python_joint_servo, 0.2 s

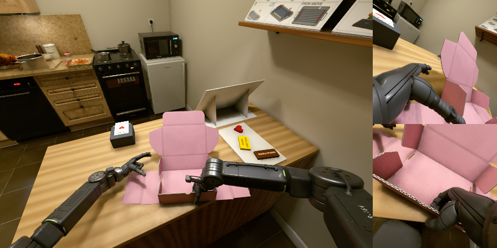R joints 59 38 -90 106 55 -65 82, 415 -60 863, -46 26 -85, 87 -3 -49, 25, tips 13 20 105, 19 59 105, 5 56 105, -9 34 56, -18 33 50. L joints 28 33 -40 60 141 -42 -21, 571 146 894, -4 -98 -19, -100 3 5, 81, tips 29 26 95, 20 -106 95, 3 -105 101, -8 -31 50, -18 -32 45. Torso joints 803. Base. Head -4 39. Camera 136 -4 1485, 78 -5 -63, -7 -100 0
right.servo_j([1.034, 0.657, -1.580, 1.843, 0.969, -1.140, 1.436])
right.gripper.move(0.025)
right.move_thumb(0.013, 0.020, 0.105)
right.move_index(0.019, 0.059, 0.105)
right.move_middle(0.005, 0.056, 0.105)
right.move_ring(-0.009, 0.034, 0.056)
right.move_little(-0.018, 0.033, 0.050)
left.servo_j([0.482, 0.571, -0.697, 1.055, 2.454, -0.727, -0.375])
left.gripper.move(0.081)
left.move_thumb(0.029, 0.026, 0.095)
left.move_index(0.020, -0.106, 0.095)
left.move_middle(0.003, -0.105, 0.101)
left.move_ring(-0.008, -0.031, 0.050)
left.move_little(-0.018, -0.032, 0.045)
torso.move(0.803)
base.move(0.000, 0.000, 0.000)
head.move(-0.067, 0.680)

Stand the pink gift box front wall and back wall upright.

right.servo_j([1.027, 0.655, -1.580, 1.824, 0.980, -1.130, 1.425])
right.gripper.move(0.031)
right.move_thumb(0.012, 0.024, 0.104)
right.move_middle(0.006, 0.076, 0.108)
right.move_ring(-0.009, 0.032, 0.054)
left.servo_j([0.486, 0.568, -0.699, 1.048, 2.453, -0.730, -0.374])
left.move_thumb(0.029, 0.027, 0.094)
left.move_index(0.020, -0.107, 0.094)
left.move_middle(0.003, -0.111, 0.100)
left.move_ring(-0.009, -0.032, 0.049)
left.move_little(-0.017, -0.032, 0.046)
